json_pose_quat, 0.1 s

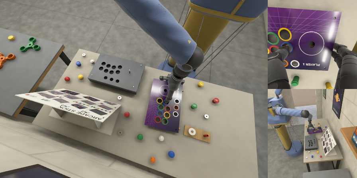R 601 -105 28, 0 -1 -100, -99 -17 0, 130, tips 0 -77 177, 15 76 179, -15 76 179. Base. Camera 971 -183 765, -36 -17 -92, -40 92 -1
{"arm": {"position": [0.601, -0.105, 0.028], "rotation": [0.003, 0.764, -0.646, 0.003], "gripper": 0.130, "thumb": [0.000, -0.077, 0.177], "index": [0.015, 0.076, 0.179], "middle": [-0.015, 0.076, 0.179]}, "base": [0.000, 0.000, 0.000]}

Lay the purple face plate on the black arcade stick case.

{"arm": {"position": [0.601, -0.106, 0.035], "rotation": [0.004, 0.764, -0.646, 0.002], "gripper": 0.115, "thumb": [0.000, -0.046, 0.179], "index": [0.015, 0.051, 0.181], "middle": [-0.015, 0.052, 0.181]}}
